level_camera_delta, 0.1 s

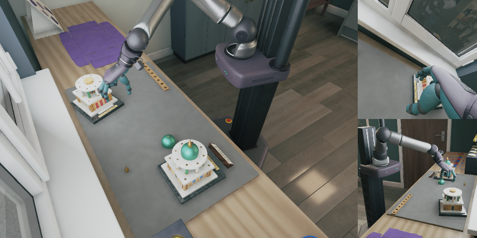R -250 643 745, 0 100 0, -92 0 -39, 75, tips 15 2 125, 24 92 126, 7 92 125, -10 40 65, -21 39 60. Base. Camera 798, 0 73 69, 100 1 0

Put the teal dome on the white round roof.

R557516461500496500501t500500500i500500500m500501500r500500501l500500500 B500500500
